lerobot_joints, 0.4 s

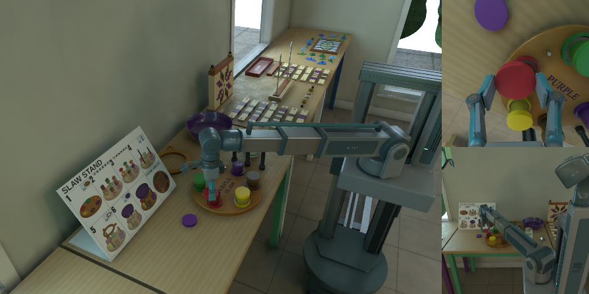R joints 51 99 128 127 0 -99 3, 495 -551 105, 1 0 -100, -81 -59 -1, 57. Torso joints 530. Base. Camera 1331 -120 971, -74 -35 -58, -43 91 0
{"j1.pos": 51.2, "j2.pos": 99.0, "j3.pos": 128.4, "j4.pos": 127.0, "j5.pos": 0.4, "j6.pos": -98.6, "j7.pos": 2.5, "grip.pos": 59, "t1.pos": 530.3, "forward.pos": 0.0, "left.pos": 0.0, "turn_left.pos": 0.0}

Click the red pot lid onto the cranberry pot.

{"j1.pos": 52.7, "j2.pos": 99.0, "j3.pos": 119.1, "j4.pos": 117.7, "j5.pos": 0.1, "j6.pos": -98.9, "j7.pos": 0.9, "grip.pos": 48, "t1.pos": 530.3, "forward.pos": 0.1, "left.pos": 0.0, "turn_left.pos": 0.0}
